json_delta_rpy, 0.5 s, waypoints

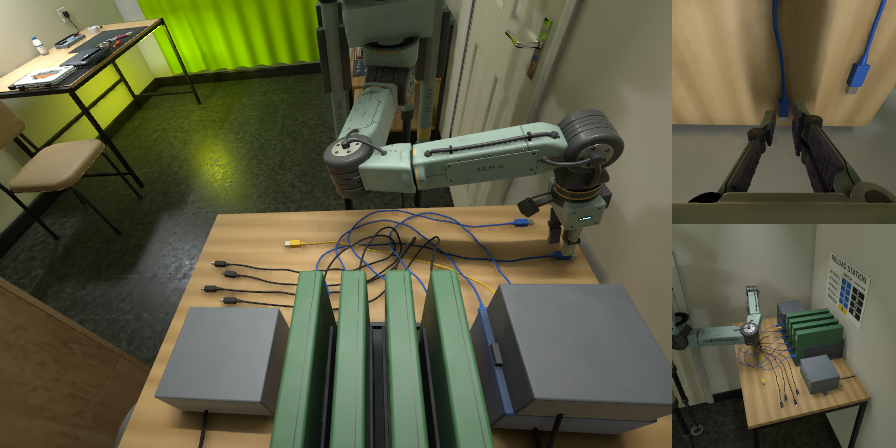R 682 272 53, 3 26 -97, -99 11 0, 21. Camera 1054 -142 592, -67 -5 -74, 5 99 -11

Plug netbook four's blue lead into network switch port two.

{"arm": {"position": {"x": -0.1, "y": 0.2, "z": -29.7}, "rotation": {"roll": 0.0, "pitch": 0.0, "yaw": 0.5}}}
